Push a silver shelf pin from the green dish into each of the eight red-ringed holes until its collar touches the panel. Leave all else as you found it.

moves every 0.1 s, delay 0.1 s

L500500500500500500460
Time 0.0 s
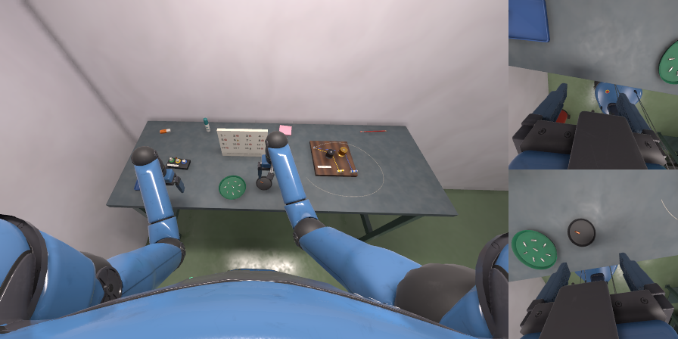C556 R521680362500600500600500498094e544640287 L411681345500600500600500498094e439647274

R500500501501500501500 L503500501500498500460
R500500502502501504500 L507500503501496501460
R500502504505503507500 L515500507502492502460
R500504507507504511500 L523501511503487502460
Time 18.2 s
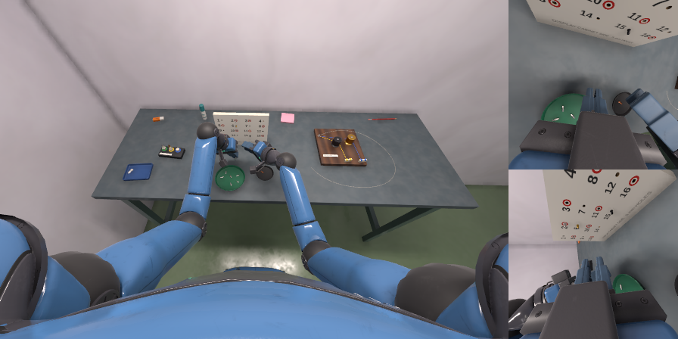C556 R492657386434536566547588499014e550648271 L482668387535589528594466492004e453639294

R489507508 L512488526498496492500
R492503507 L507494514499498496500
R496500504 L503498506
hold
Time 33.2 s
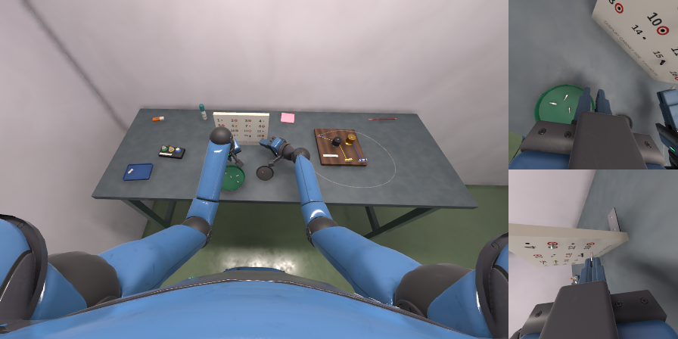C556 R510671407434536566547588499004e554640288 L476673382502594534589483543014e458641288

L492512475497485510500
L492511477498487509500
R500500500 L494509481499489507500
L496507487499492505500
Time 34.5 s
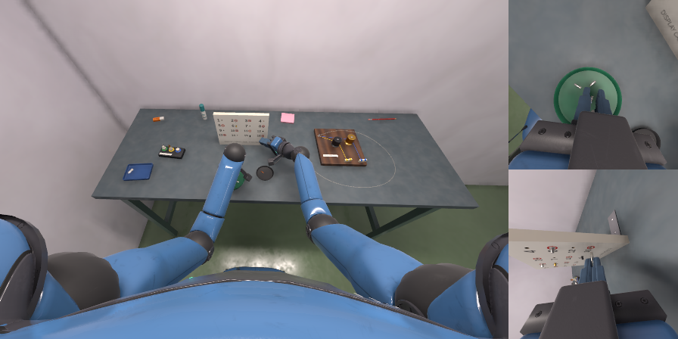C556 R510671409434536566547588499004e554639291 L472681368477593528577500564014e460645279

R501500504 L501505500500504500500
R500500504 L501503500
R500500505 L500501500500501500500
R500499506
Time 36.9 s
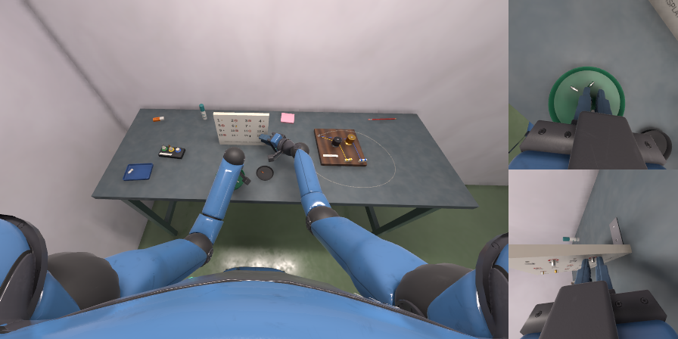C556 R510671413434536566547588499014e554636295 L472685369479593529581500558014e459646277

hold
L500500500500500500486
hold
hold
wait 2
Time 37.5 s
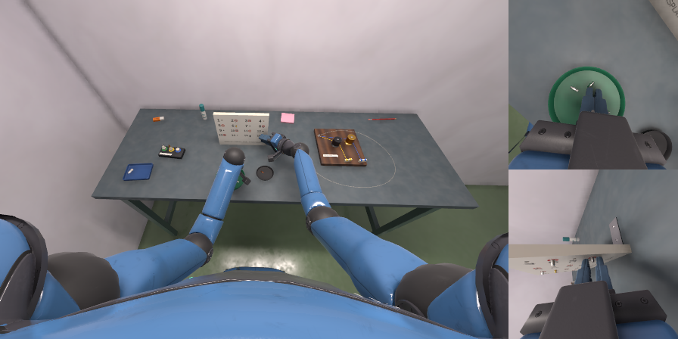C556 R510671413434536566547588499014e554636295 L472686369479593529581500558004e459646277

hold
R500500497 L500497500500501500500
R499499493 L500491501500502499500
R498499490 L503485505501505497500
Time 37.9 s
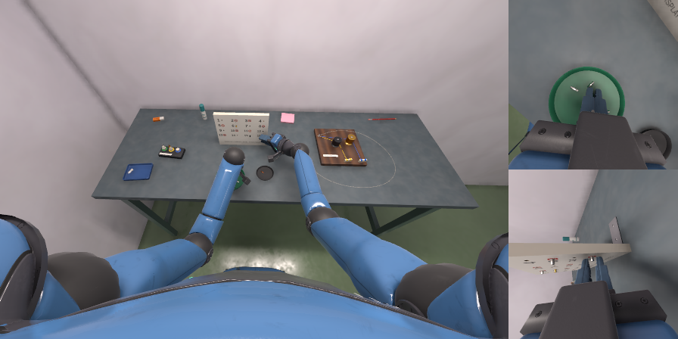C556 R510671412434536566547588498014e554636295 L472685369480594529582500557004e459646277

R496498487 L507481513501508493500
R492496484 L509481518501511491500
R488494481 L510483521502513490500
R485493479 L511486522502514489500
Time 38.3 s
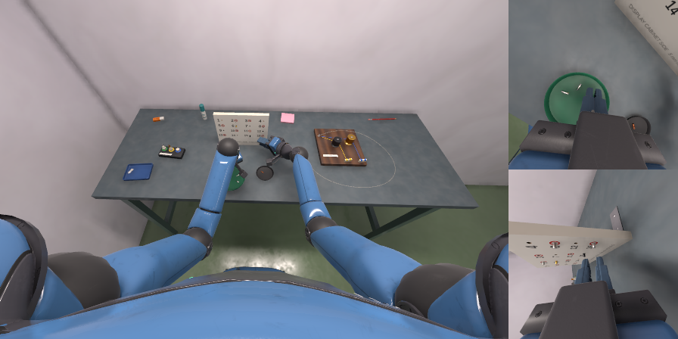C556 R508669406434536566547588499014e553640289 L475677375494594533588490545004e458644281

R482491479 L511487521502514489500
R479490480 L511488520502514489500
R478489481 L511488520502514489500
R479490482 L511488521502514489500
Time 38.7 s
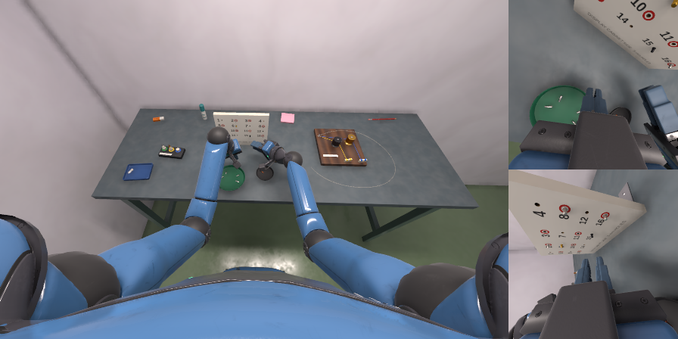C556 R500666397435536566547588498014e551644280 L480671385517592534593473525004e457641288

R481491484500499501500 L512488522502513490500
R483492486 L512487522501513490500
R487493489 L512486522501512490500
R490495492 L510488519502509492500
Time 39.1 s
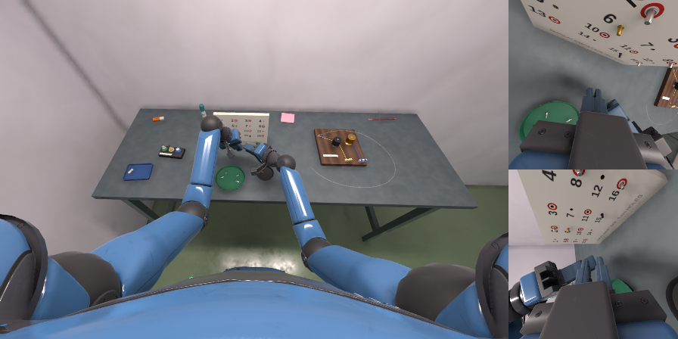C556 R491662390434536566547588499014e550646274 L485666394538587530591459505004e455636298

R494497495 L506493512501505496500
R496498496 L503496506500503498500
hold
hold
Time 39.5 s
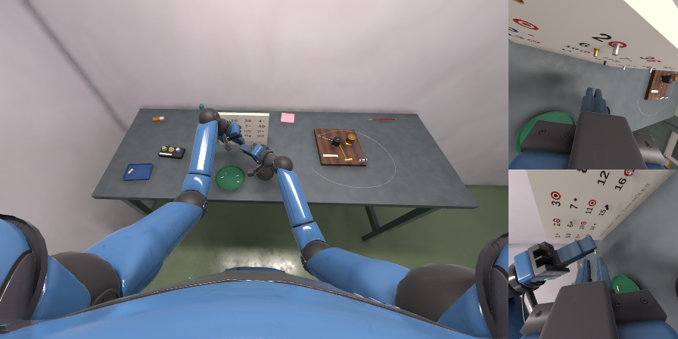C556 R489661388434536566547588499014e549647272 L488663399546584528588453498004e454631305

hold
L500500500
R500500501
R498502503
R495504506
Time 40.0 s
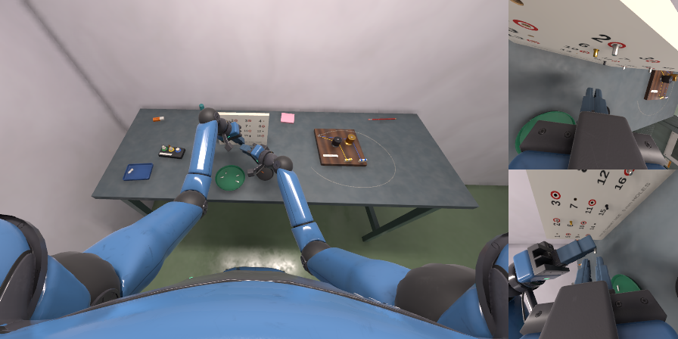C556 R489661388434536566547588499014e549647272 L488663399546584528588453498004e454630305

R493506508
R493507509500499500500
R495505506
R498502503
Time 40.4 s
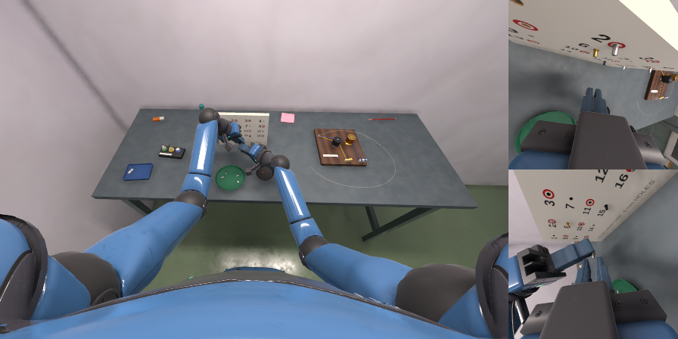C556 R486663391433536565547588499014e548646276 L488663399546584528588453498004e454630305

R499500501
hold
hold
R500500499500500500486
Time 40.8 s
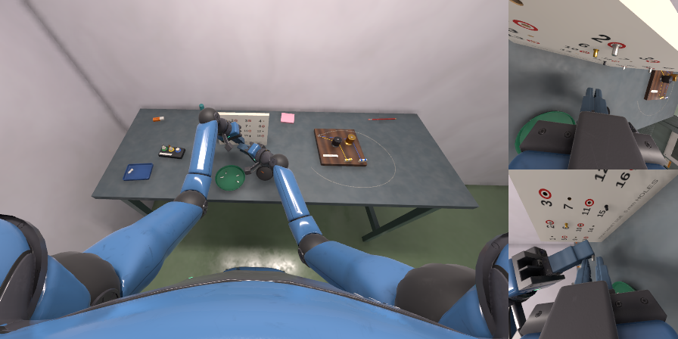C556 R486664392433536565547588499014e547645277 L488663399546584528588453498004e454630305

hold
R500500500
hold
hold
hold
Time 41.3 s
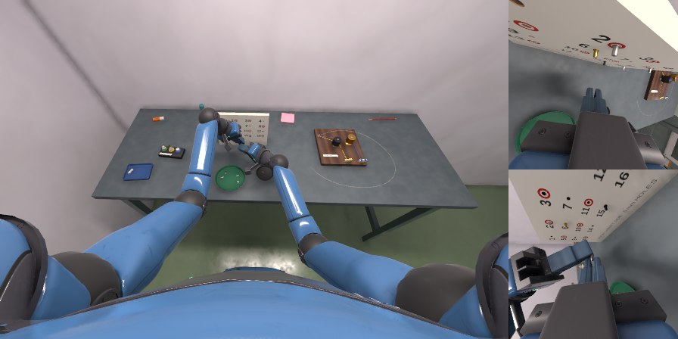C556 R486664392433536565547588499004e547645277 L488663399546584528588453498004e454630305

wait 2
L500500500500500500510
hold
R500499500500500500500
hold
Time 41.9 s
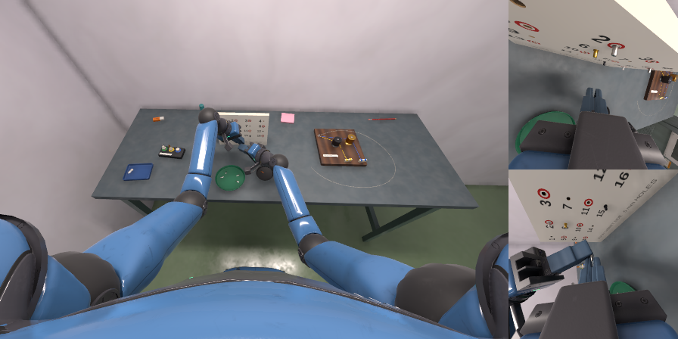C556 R486664392433536565547588499004e547645277 L488663399546584528588453498004e454631305

hold
hold
R500500497 L500498502
R500500493 L498495507
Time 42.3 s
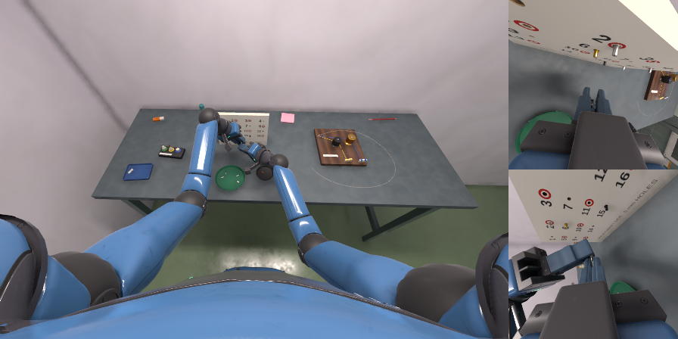C556 R486664392433536565547588499004e547645277 L488663399546584528588453498014e454631305

R500500493 L493494509502503501500
R500499496 L486497507504509503500
L481500502505514504500
L479502497506517504500
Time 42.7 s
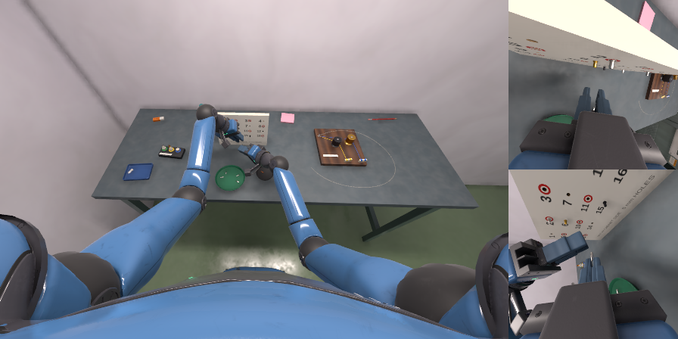C556 R486664390433536565547588499004e547646275 L485662403546585527589455491014e453628308

L481505492506518504500
L485508486506517505500
L489509481506517505500
L491510478506517505500
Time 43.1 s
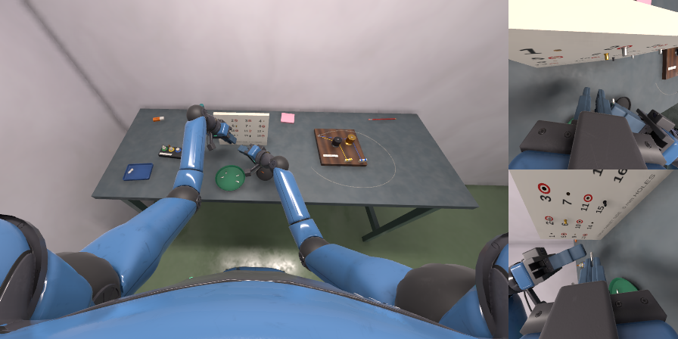C556 R486664390433536565547588499004e548646275 L477664399547585523585463464014e449629307

R496499506 L493510478506517505500
R490497516 L494510478506518505500
R485496525 L494511478506518504500
R483498531500501499500 L495511477506517504500
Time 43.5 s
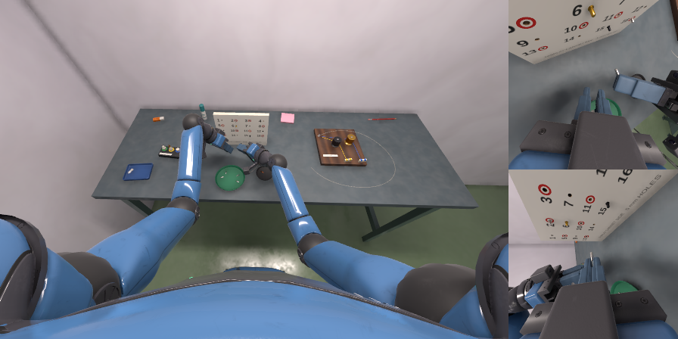C556 R483663393433536565546589499004e546644279 L473668390546587519574474438014e448634301

R487498530 L495511477506517505500
R494498523 L495511476506517505500
R499499515 L496510476506517504500
R501499509 L496510476506518504500
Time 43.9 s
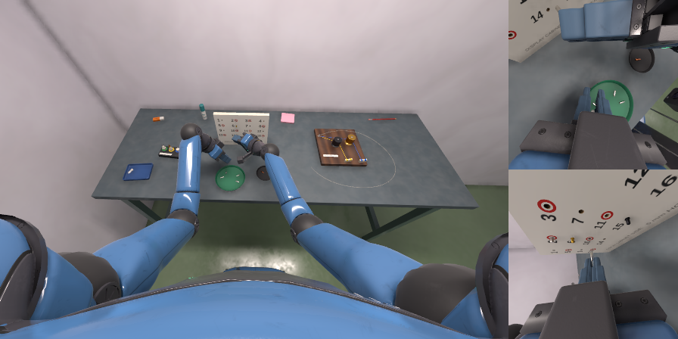C556 R478663405434536566547588499004e542637291 L471673379544588515557486419014e448640292

R501499504 L495510477506517505500
L495510479505515504500
L497508483504512503500
L498505489503508502500
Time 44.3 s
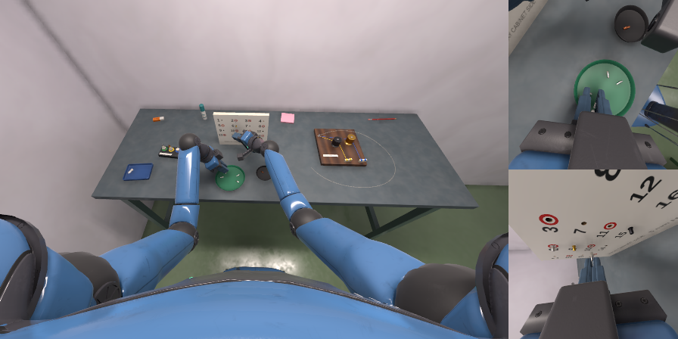C556 R478663408434536566547588499004e541636294 L469678369542590512534497406014e447644284

L499502494501504501500
hold
hold
R500500500
hold
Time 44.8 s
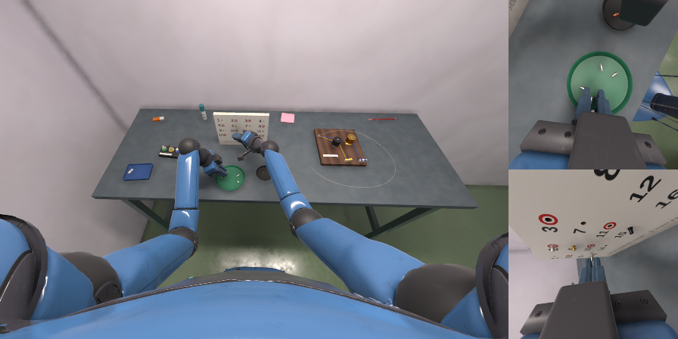C556 R478663408434536566547588499004e541636294 L468679366541591511527500404014e447645281

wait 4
L500499499
hold
hold
hold
R501500502 L500505499
R501500504 L500510499
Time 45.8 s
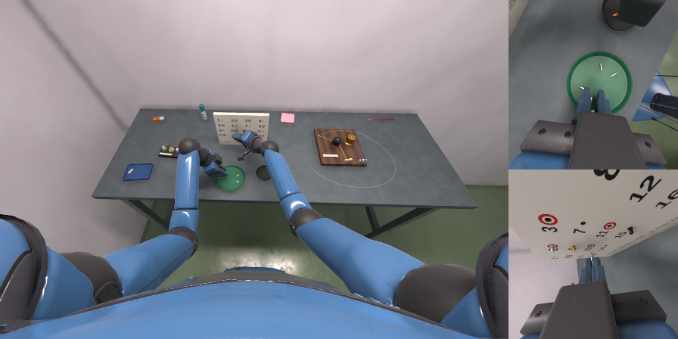C556 R478663408434536566547588499004e541636294 L468679366541591511527500404014e447645281

R500500505 L500510499
R500500505 L500507500
R500499505 L500503500
R500499505 L500501500
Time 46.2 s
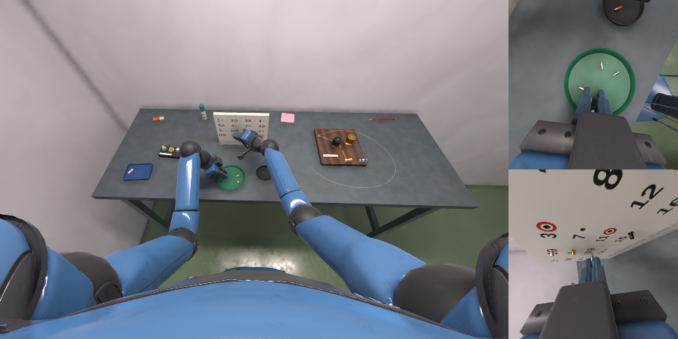C556 R478663410434536566547588499004e541634296 L468683365541591511527500404014e447645280

R501500504
R500499505
R500499506
R500499507
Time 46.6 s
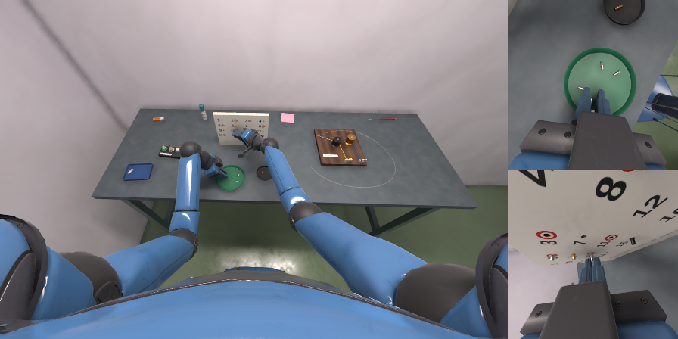C556 R478663412434537565547588499004e540633298 L468684365541591511527500404014e447645280

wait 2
R500499503
hold
L500500501
L500500502500499500500
